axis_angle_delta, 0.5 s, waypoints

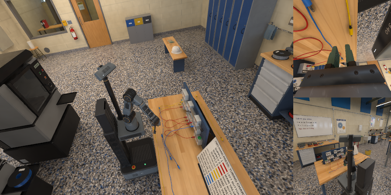R 318 -85 84, 7 39 -92, -98 18 0, 20. Base. Camera 216 -1064 1327, 4 76 -65, 97 -19 -15

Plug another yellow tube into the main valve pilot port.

position: -3.1 1.2 -1.1; rotation: 0.02 0.04 1.00 8.9
base: 0.0 0.0 0.0
